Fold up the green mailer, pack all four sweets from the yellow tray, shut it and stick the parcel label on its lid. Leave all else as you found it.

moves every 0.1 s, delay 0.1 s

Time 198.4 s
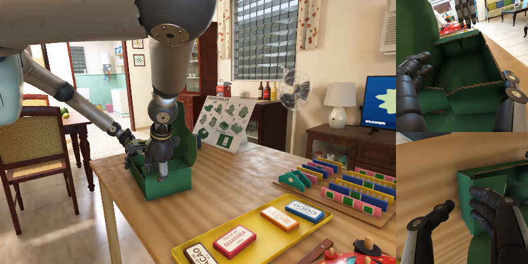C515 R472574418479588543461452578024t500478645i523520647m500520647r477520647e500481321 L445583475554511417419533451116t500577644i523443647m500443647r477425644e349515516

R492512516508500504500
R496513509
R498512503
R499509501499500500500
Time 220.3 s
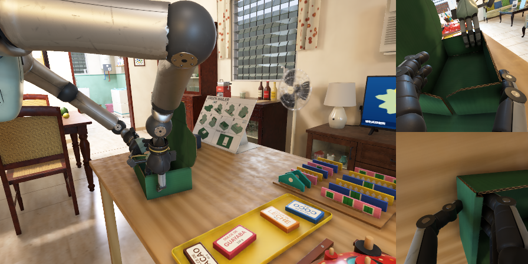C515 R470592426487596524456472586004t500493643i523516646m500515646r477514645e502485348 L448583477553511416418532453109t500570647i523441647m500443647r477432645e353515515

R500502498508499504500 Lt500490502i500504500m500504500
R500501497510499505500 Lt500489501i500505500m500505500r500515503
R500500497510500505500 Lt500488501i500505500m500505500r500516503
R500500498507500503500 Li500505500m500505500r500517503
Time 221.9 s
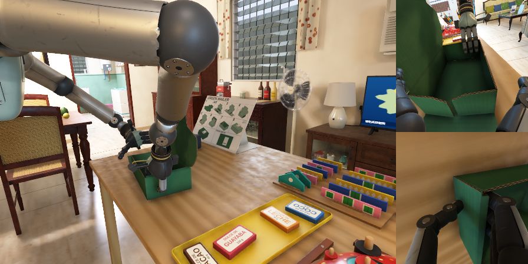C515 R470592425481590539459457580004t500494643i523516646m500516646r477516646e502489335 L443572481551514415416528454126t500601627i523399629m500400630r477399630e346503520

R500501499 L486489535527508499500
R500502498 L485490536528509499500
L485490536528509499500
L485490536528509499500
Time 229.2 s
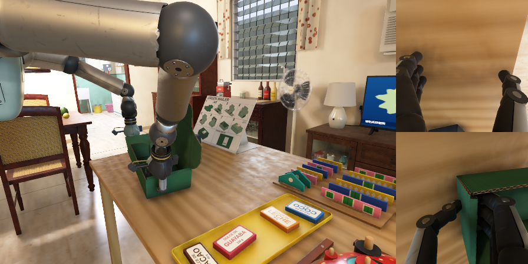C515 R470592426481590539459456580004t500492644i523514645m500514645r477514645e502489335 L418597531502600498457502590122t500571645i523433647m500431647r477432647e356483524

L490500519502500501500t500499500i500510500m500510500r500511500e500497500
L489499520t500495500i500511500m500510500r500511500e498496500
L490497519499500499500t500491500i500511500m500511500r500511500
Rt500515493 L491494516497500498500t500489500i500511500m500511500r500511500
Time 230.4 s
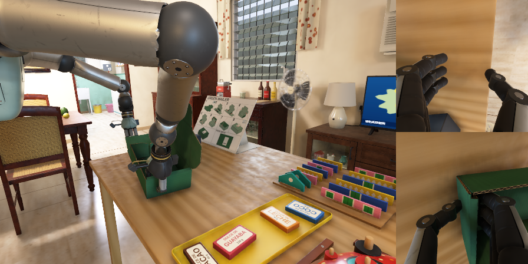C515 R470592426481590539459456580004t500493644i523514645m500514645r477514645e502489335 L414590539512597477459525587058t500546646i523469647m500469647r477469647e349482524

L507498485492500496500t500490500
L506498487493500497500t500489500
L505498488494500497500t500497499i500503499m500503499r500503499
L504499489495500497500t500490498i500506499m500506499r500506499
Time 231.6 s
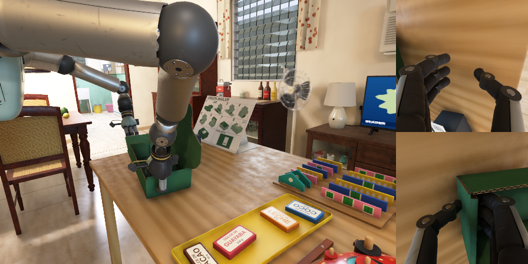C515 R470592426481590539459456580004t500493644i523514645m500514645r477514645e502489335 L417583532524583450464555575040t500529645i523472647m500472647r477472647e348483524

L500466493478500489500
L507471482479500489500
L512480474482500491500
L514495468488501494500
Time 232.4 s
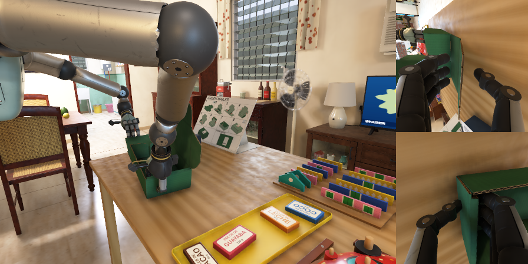C515 R470592426481590539459456580004t500493644i523514645m500514645r477514645e502489335 L425576512536556425477583550040t500529645i523472647m500472647r477472647e348491523

Rt500516492i500490496 L508510483
L504505490
L501501496
hold
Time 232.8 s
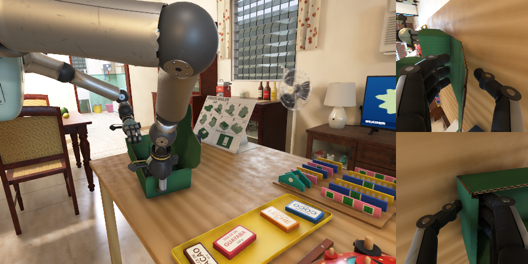C515 R470592426481590539459456580004t500493644i523515645m500514645r477514645e502489335 L427579507536556425477583551040t500529645i523472647m500472647r477472647e348493523

hold
Lt500497500i500502500m500502500r500502500
Lt500494500i500505500m500505500r500506500
hold
Lt500494500i500505500m500505500r500506500
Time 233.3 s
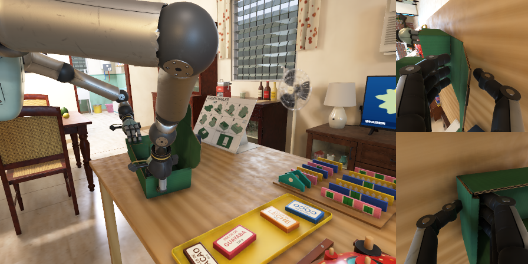C515 R470592426481590539458456580004t500493644i523515645m500514645r477514645e502489335 L427579507536556425477583550034t500526645i523474647m500474647r477475647e348493523

Lt500494500i500505500m500505500r500506500
Lt500494500i500505500m500505500r500506500
Lt500494500i500505500m500505500r500506500
Lt500494500i500505500m500505500r500506500
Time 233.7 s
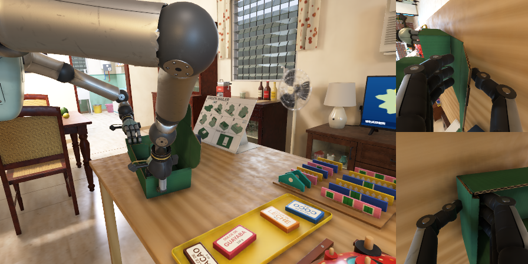C515 R470592426481590539458456580004t500493644i523515645m500514645r477514645e502489335 L427579507536556425477583550022t500520645i523480647m500480647r477482647e348493523

Lt500494500i500505500m500505500r500506500
Lt500494500i500505500m500505500r500506500
Lt500494500i500505500m500506500r500506500
Lt500494500i500505500m500506500r500506500
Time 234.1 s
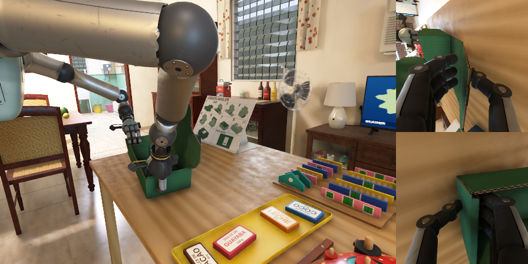C515 R470592426481590539458456580004t500493644i523515645m500514645r477514645e502489335 L427579507536556425477583550010t500514645i523485647m500486647r477489647e348493523

Lt500494500i500506500m500506500r500506500
Lt500494500i500506500m500506500
Lt500499499i500506499m500506499r500501499
Lt500497498i500501499m500501499r500503498
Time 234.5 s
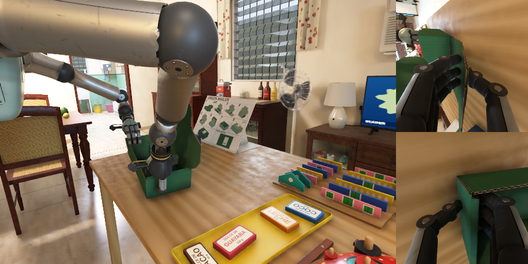C515 R470592426481590539458456580004t500493644i523515645m500514645r477514645e502489335 L427578508536556425477583551000t500510646i523491647m500492647r477492648e348493523

Lt500489495i500504498m500504498r500508497
Lt500480489i500508496m500508496r500511495
Lt500475486i500511495m500512495r500514494
Li500511495
Lt500477487
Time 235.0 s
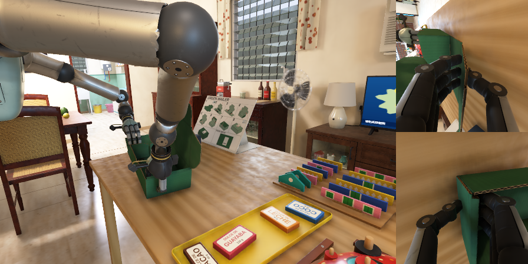C515 R470592426481590539459456580004t500493644i523515645m500514645r477514645e502489335 L427579507536555425477583550000t500508645i523492646m500493646r477493647e348493523

Li500511495
hold
L500500499
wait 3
L500498498501500501500
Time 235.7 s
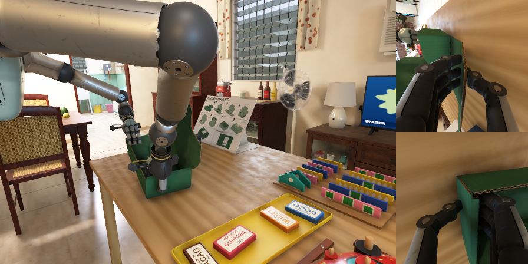C515 R470592426481590539458456580004t500493644i523515645m500514645r477514645e502489335 L428579507536555425477583550000t500508645i523492646m500493646r477493647e348493523

L500497497504500502500
L501497496508500504500
L502498494511499506500
L504500491514500507500
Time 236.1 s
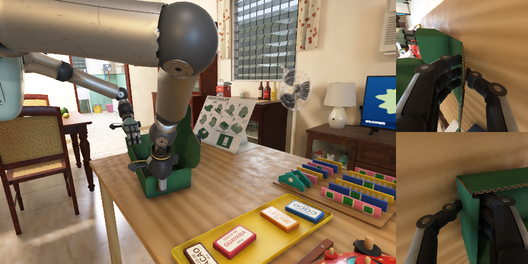C515 R470592426481590539458456580004t500493644i523515645m500514645r477514645e502489335 L428578507533565432472576559000t500508645i523492646m500493646r477493647e345491523

L506502488516500508500
L507503486518500509500
L507504484518500510500
L508505482518500509500
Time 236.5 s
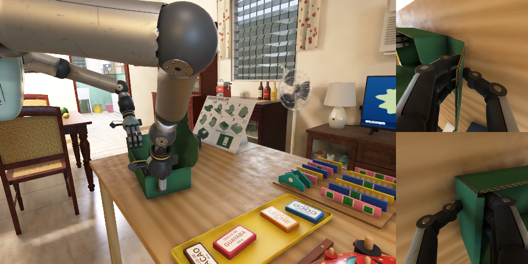C515 R470592426481590539458457580004t500494643i523515646m500515646r477515646e502489335 L430580502524584451464555576000t500508645i523492646m500493646r477493647e346488524

L509504482517500509500
L509497481517500509500
L509490482516500508500
L506493486510500505500
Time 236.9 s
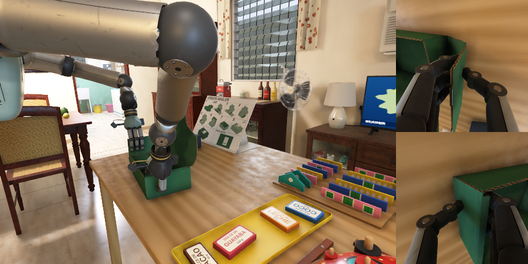C515 R470592426481590539458457580004t500494643i523516646m500516646r477516646e502489335 L433579497513595473459530586000t500507644i523492646m500493647r477493647e354485524

Rt500513494i500487496m500487494r500488495 L503498492t500479488m500512494r500515493
hold
hold
L503498490507500504500e521495498
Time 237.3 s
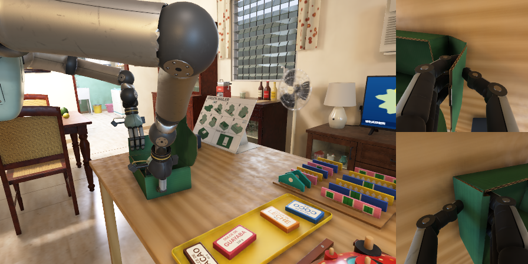C515 R470592426481590539458457580004t500494643i523516646m500516646r477516646e502489335 L433579496512596477458526587000t500507644i523492646m500493646r477493647e356485524

L507494483515499508500e540488495
L511493478519499510500e558483489
Re500502501 L512494476520499510500e569477481
L512495476520500510500e572477473
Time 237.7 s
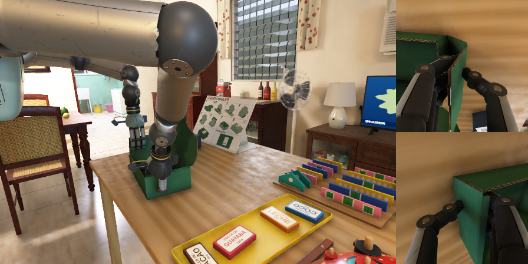C515 R470592426481590539458457580004t500494643i523516646m500516646r477516646e502489335 L436576489499600502456498590000t500507644i523492646m500493646r477493647e378477519

L511498478518500509500e567481468
L510500480517500508500e563484462
L509502481516499508500e560488455
L509503483515499508500e555491451
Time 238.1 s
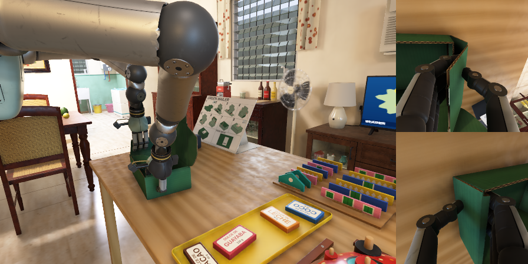C515 R470592426481590539458457580004t500494643i523516646m500516646r477516646e502489335 L440574481487595527458470585000t500507644i523492646m500493646r477493647e404469503

L507504485513500506500e545494453
L505504489509500504500e530497465
L503503494505500502500e517499478
L501503498503500501500e509500488
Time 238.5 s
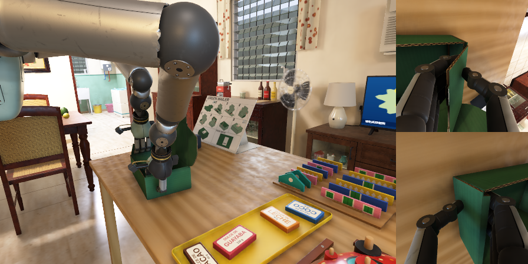C515 R470592426481590539458456580004t500494643i523516646m500516646r477516646e502489335 L442575476480589541461454580000t500507644i523492646m500493646r477493647e418466488

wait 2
Rt500512495i500487495
Lt500484493i500508497m500510496r500512495
L500502499t500495498i500503499m500503499r500504499
Lt500501500i500499500m500499500r500499500e503497495
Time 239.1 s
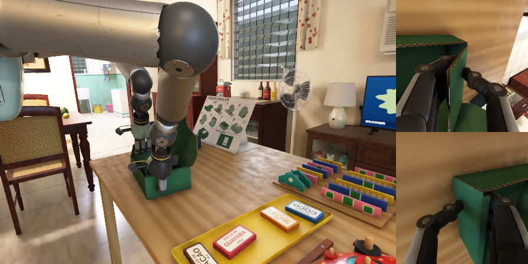C515 R470592426481590539458456580004t500494643i523516646m500516646r477516646e502489335 L443575476480588542461453579000t500508645i523492646m500492647r477493648e419466486

L501503498e504494493
L502504497i500499500m500499500e504494493
L502504495t500500499i500499500m500499500r500499500e505497492
L502504495t500501499i500497500m500497500r500497500e505498492
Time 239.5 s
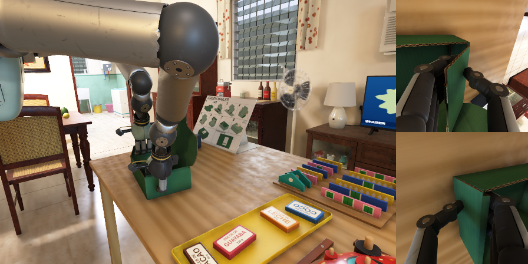C515 R470592426481590539458456580004t500494643i523516646m500516646r477516646e502489335 L443576475480588542461453579002t500511645i523491646m500491647r477492648e421464483

L502504494498500499500t500505499i500493500m500493500r500492500e504498493
L503504493t500509499i500490500m500490500r500489499e502497496
L503505493497500499500t500512499i500488500m500488500r500488499e502501497
L503505493497500499500t500514498i500487500m500488500r500488499e501502499
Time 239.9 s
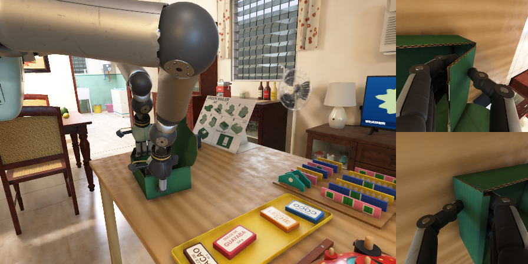C515 R470592426481590539458456580004t500494643i523516646m500516646r477516646e502489335 L444577473481589540461455580022t500522645i523482646m500483647r477483647e422462481

L503505493497500498500t500516498i500487500m500488500r500488500
L503505493t500517498i500487500m500488500r500488500
Rt500511495i500486494m500486494r500487494 L503506493498500499500t500517498i500487500m500488500r500488500
L503506493497500499500t500516498i500488500m500488500r500488500
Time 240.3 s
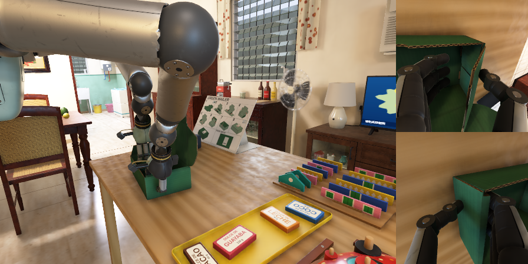C515 R470592426481590539458456580004t500494643i523516646m500516646r477516646e502489335 L446579470482591538460458581056t500542643i523467646m500469647r477469647e422464481

L502506493t500514499i500488500m500488500r500488500
L502506494i500493500
L502506495t500504501
L501505496t500498502
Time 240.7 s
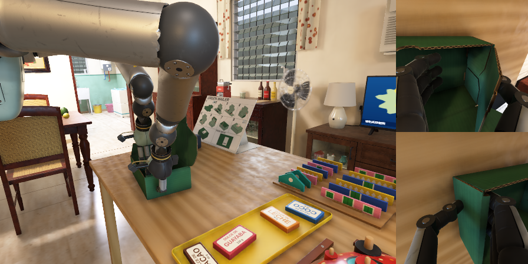C515 R470592426481590539458456580004t500494643i523516646m500516646r477516646e502489335 L447581468482591537460459582083t500558642i523457646m500458647r477458647e423465479

L500504497t500493502
L500503498t500489503
Lt500486503
Lt500484502
